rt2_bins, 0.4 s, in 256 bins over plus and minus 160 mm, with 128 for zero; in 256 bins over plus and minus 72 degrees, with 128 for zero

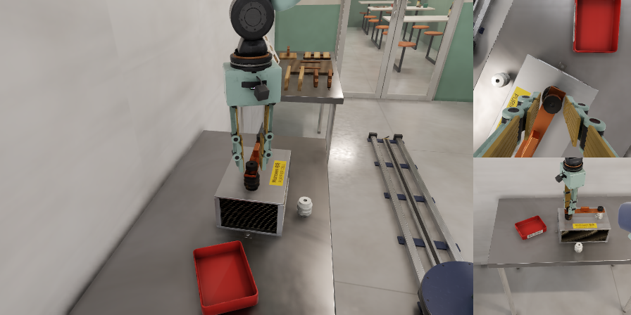R 896 256 197, 0 0 -100, 94 33 0, 43. Camera 771 916 599, 21 -84 -51, -97 -22 -3

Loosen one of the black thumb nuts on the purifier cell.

0 128 129 128 128 128 65 193
